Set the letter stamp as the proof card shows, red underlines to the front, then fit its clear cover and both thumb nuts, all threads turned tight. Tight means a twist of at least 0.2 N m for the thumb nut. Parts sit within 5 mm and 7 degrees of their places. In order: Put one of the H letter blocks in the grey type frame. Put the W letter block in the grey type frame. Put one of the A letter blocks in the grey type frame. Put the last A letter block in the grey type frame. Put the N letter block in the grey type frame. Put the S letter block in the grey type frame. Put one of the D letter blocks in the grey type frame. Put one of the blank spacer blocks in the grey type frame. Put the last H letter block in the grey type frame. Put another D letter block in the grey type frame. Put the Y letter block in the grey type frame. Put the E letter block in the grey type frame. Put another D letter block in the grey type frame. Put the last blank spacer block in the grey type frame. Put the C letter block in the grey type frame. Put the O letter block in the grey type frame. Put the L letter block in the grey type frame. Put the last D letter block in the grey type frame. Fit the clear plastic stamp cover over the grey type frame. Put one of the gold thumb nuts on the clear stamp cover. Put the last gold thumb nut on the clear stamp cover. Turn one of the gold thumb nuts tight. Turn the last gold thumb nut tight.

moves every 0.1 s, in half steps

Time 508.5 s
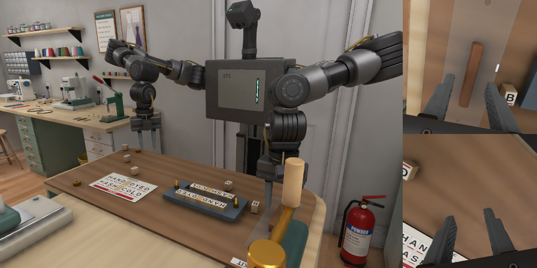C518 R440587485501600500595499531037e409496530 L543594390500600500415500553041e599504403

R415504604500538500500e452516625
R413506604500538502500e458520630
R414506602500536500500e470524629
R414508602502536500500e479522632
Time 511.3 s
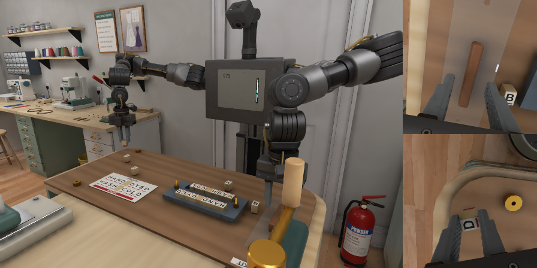C518 R406595527499600499598500480024e399509584 L543594390500600500415500553041e599504403

R544432448498482500500e506444451
R561450424498472502500
R577472407498466502500
R582486401496464502500
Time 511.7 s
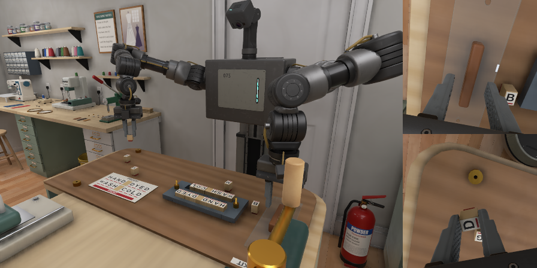C518 R419584510498600498600502501024e401498570 L543595390500600500415500553041e599504403

R584492398496464502500e520464376
R585494396496462502500e530466371
R585494396496462502500e538472374
R585496396496462502500e545480377
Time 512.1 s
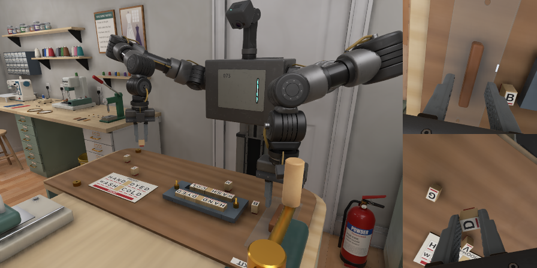C518 R434582492496600496597504524024e406492543 L543594390500600500415500553041e599504403

R586498398497462504500e553484380
R585500396495462505500e561488383
R585502396497462504500e568492388
R585502396497462504500e575496395
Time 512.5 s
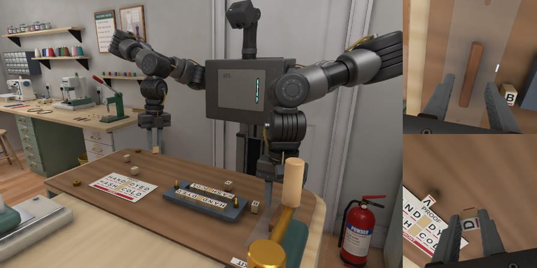C518 R453583468495600492585508552024e419489519 L543595390500600500415500553041e599504403

R584502398497464506500e580500401
R584504398497464506500e587504406
R585506396497462506500e593506411
R584508398497462506500e596510419
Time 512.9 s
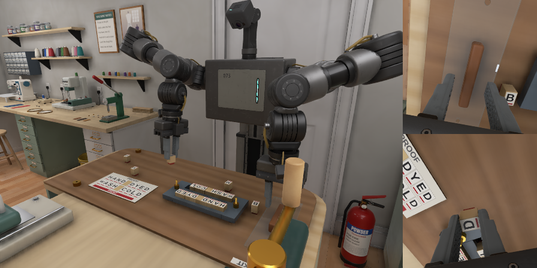C518 R471584447493599490568512572024e436490499 L543595390500600500415500553041e599504403

R575508408497468506500e590512434
R564512421497472504500e582516445
R547526441497478504500
R527534462498486502500
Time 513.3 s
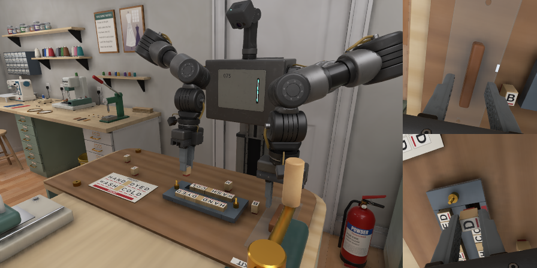C518 R483588432492599487553515583024e453493487 L543595390500600500415500553041e599504403

R510534483498494502500
R499522494
R498512500
hold
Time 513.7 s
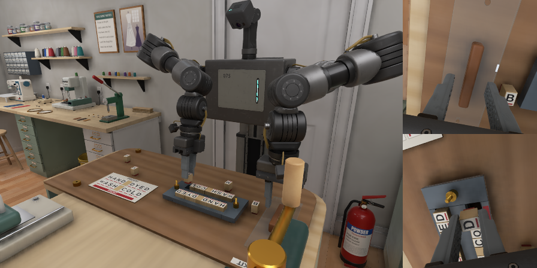C518 R484592431491599486552516584024e455497484 L543595390500600500415500553041e599504403

hold
hold
R500502500 L500502500
R500504500 L500508500
R502506500502500498500 L500510502
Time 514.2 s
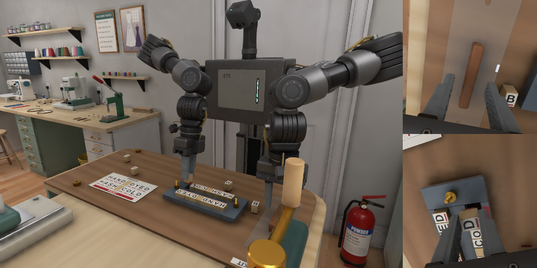C518 R484592431491599486552516584024e455497484 L543595390500600500415500553041e599505403

R502508500 L500512502
R500508502 L500512500
R500508502 L500512500
R500508502 L498512500
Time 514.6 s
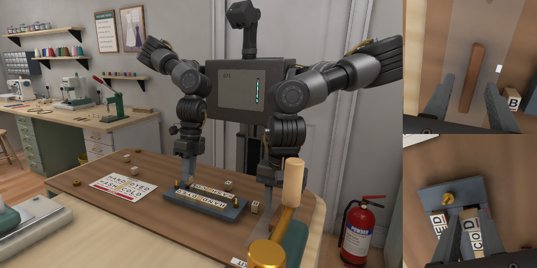C518 R484594431492599487552515584024e455498484 L543598390500600500415500553041e599506402

R502508500 L498512500
R502506500 L500512500
R500506500 L500512500
R500506500 L500512502
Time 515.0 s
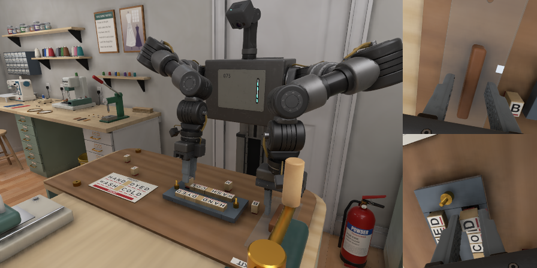C518 R484596431492599487552515584024e455500483 L543601390500600500415500553041e598508402

R500508500 L500512502
R500508500 L500512500
R500506500 L500510500
R502504502 L500508500
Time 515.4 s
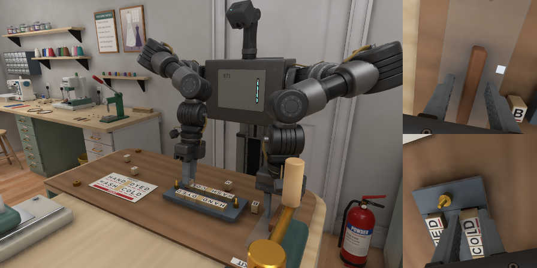C518 R484597431492599487552515584024e455501483 L543603390500600500415500553041e598509402

R502504504502500500500 L500506500
R502506504504500498500 L500504500
R500508500507500495500 L500502500500500498460
R500510500511500493500
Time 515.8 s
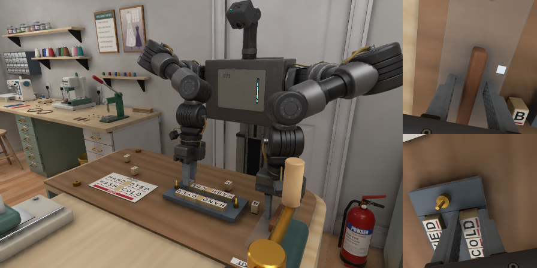C518 R484598431494599489552512584024e456502483 L543604390500600500415500553037e597510402

R498510500515500490500
R498508500515500490500
R500506498513500492500
R502504498508500497513
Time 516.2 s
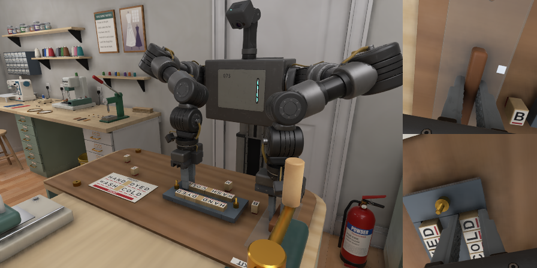C518 R484600430500600500553499585024e457505481 L543604390500600500415500553016e597510402

hold
R498500500500500500500
hold
hold
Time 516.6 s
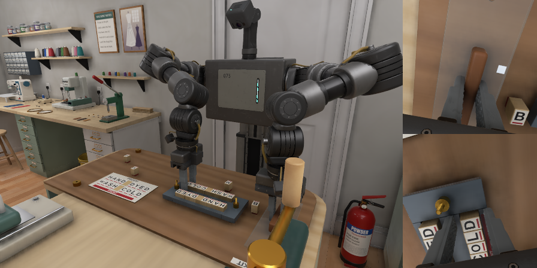C518 R484600430501600501553499585037e458505481 L543604390500600500415500553016e597510402

hold
R502486500500500500504 L500486502
R500470500 L498470502500502500500
R500456502 L493444505500508500500
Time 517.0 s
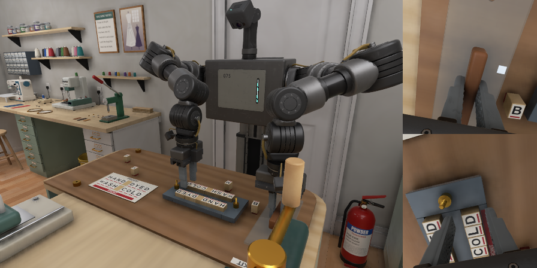C518 R484597430501600501553499585041e458504481 L543601390501600500416500554016e598509402

R497452508e498462512 L481426511500518500500
R487462522500502500500e482464518 L459428524500538500500
R471478542500506500500 L436446537500558500500
R450490569500512500500 L419472545500576500500e426466518
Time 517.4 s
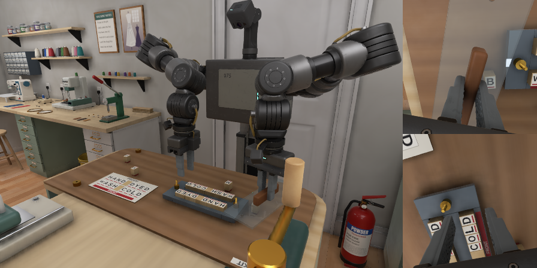C518 R481590436500600501555499583041e454497485 L534588395500600500436500577016e592500404

R433492589500516500500 L407486548500586500500
R427490602500518500500 L404494551500590500500
R425492607500518500500e401484579 L406496553500588502500
R427494608500518500500e410484584 L408500552500588502500
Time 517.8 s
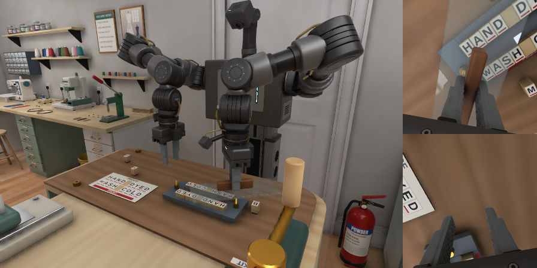C518 R466588456500600500565500576041e434494499 L515587405500600500494500600016e574496409

R428496610502518500500 L410504550500588502500
R426496610502518500500 L419508545500580500500
R423498609502516500500 L432510537500566500500
R423500607500516500500e433500607 L451508527500546500500
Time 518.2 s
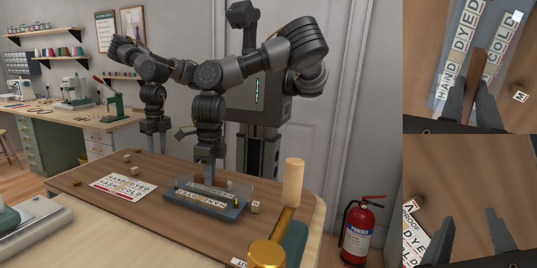C518 R451588478500600500574500568041e417493519 L499589414500600500545500589016e558495416

R427502606500518500500 L470506516500528500500
R429502608502518500500 L489504506500514502500
R429504606502518500500
R425506607502518502500e458518628
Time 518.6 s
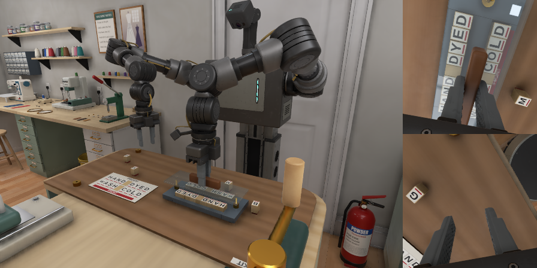C518 R436589500501600500582500557041e405495543 L496590415500600500553500585016e554496418

R427510606500518502500e469524631
R436520595500516500500e479530618
R444528582500514500500e485540603
R461526555502510500500
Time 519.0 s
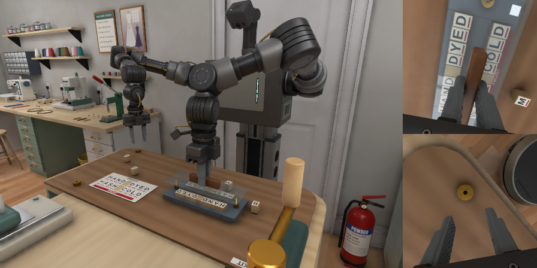C518 R423593519501600499588500548041e400501568 L496590416500600500553500585016e554496418

R476520533
R490510513
R497504504500500502500
hold
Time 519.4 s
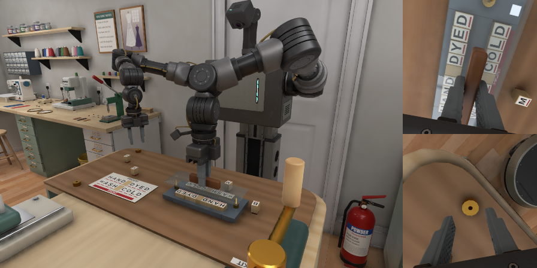C518 R421595521500600500588500547041e399505574 L496590415500600500553500585016e554496418

hold
hold
R502502500500498500500
R502506500500492500500 L500500500
R502510500500488500500
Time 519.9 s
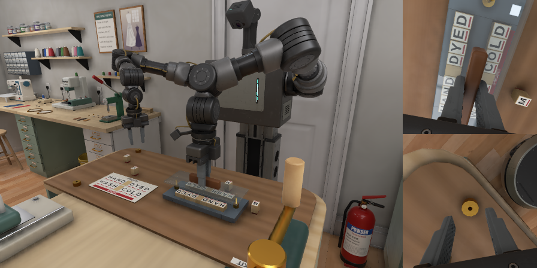C518 R421595521500600500587500549041e399505574 L496590415500600500553500585016e554496418

R500512502500486500500 L500502502
R500512502500484500500 L500502502498502498500
R500512502500484500500
R500512500500486500500 L500500500
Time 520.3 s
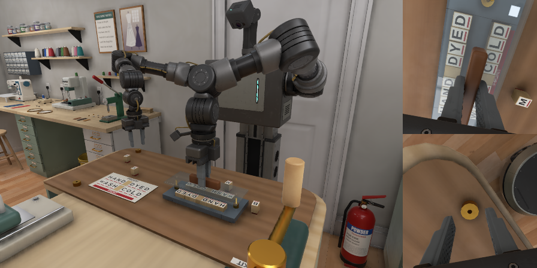C518 R421598522500600500581500558041e399507573 L496590416500600499554500584016e553496418

R500512500500488500500
R502510500 L500502500
R502510500500496500500 L500502500
R500512502 L500502500
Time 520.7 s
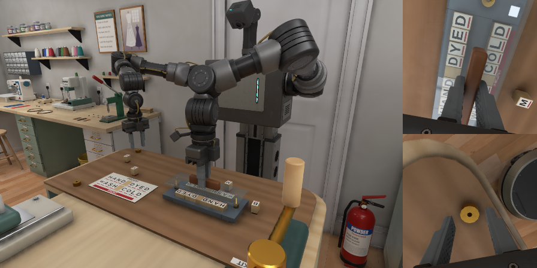C518 R421600522500600500578500563041e398508572 L496591415500600499554500584016e553496418

R500512502500498500500 L500502500
R500512502 L500502500
R502512500 L500504500
R502512500 L500506500
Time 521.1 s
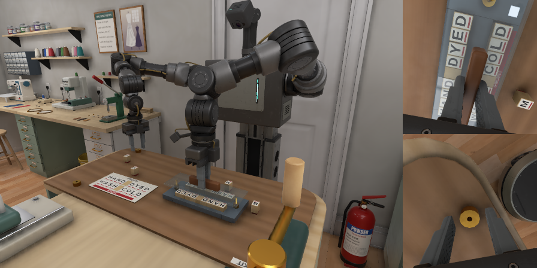C518 R421603522500600500577500564041e398509572 L496592415500600499553500585016e553497418

R500510500 L500506500
R500510500 L500508500
R500506500 L500510500
L502512500
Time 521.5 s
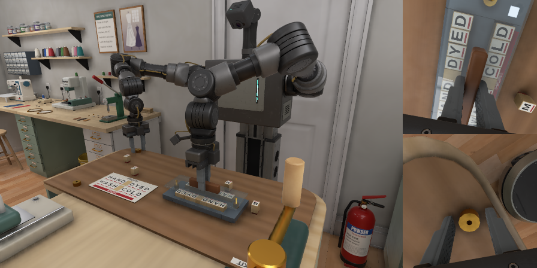C518 R421605522500600500577500564041e398511571 L496594415500600499553500585016e552498418

R500500500500500500480 L502508500
L502506500
L500504500500500500525
L500504500
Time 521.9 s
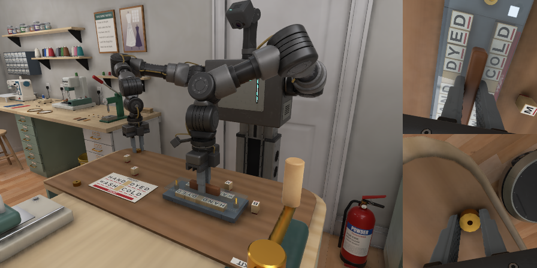C518 R421605522500600500577500564026e398511571 L496595415500600499554500584016e552499417

hold
R500500500500500500493
R500500500500500500504
hold
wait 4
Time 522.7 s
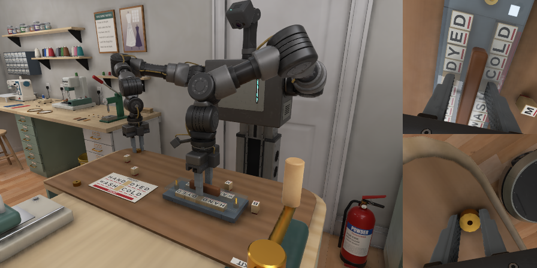C518 R421605522500600500577500564025e398511571 L496596415500600499554500584041e552499417

R500486500 L500486500
R502468498 L500472500
R509444489e508462497 L503458494
R517428474e511448478 L508454485
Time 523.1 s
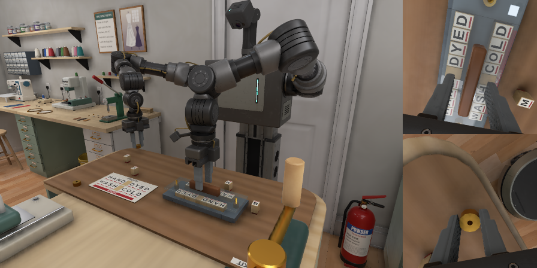C518 R422597521500600500577500563025e398507572 L496590415500600499554500584041e553496418

R533430443500502500500e515442442 L516464456
R548448417500506500500e518446407 L525484426
R559470398500506500500 L531504409
R564484387500506500500 L529516410
